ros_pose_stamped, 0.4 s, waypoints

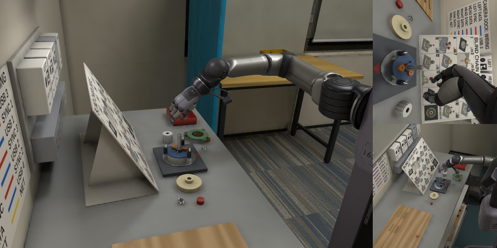R 384 -490 127, 10 -44 -89, 97 23 0, 16, tips 12 20 104, 13 59 105, 6 36 62, -8 34 55. Base. Camera 872 263 546, -51 -74 -43, -83 56 4
pose: {position: {x: 0.3843, y: -0.4898, z: 0.1266}, orientation: {x: 0.604, y: 0.762, z: -0.146, w: 0.184}}
gripper: {position: 0.0156}
thumb: {thumb_x: 0.0121, thumb_y: 0.0195, thumb_z: 0.1041}
index: {index_x: 0.0128, index_y: 0.0592, index_z: 0.1054}
middle: {middle_x: 0.0056, middle_y: 0.0363, middle_z: 0.0624}
ring: {ring_x: -0.0082, ring_y: 0.0340, ring_z: 0.0554}
base: {forward: 0.0000, left: 0.0000, turn_left: 0.000}

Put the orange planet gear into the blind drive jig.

pose: {position: {x: 0.4414, y: -0.3782, z: 0.1269}, orientation: {x: 0.421, y: 0.876, z: -0.102, w: 0.211}}
gripper: {position: 0.0153}
thumb: {thumb_x: 0.0123, thumb_y: 0.0193, thumb_z: 0.1041}
index: {index_x: 0.0128, index_y: 0.0591, index_z: 0.1054}
middle: {middle_x: 0.0056, middle_y: 0.0364, middle_z: 0.0626}
ring: {ring_x: -0.0082, ring_y: 0.0342, ring_z: 0.0548}
